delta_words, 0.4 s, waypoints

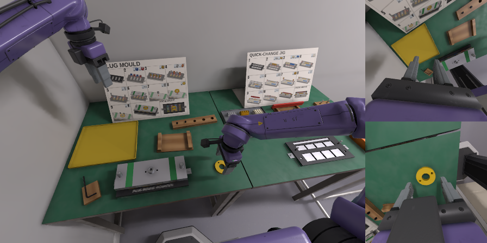R 161 544 270, 0 100 0, 15 0 -99, 72. L -269 276 432, 0 100 0, 86 0 -51, 38. Base. Camera 597, 0 74 67, 100 0 0

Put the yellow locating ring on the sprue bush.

R right 5 down 38 away 1 tipaway 0 L right 0 B500500500
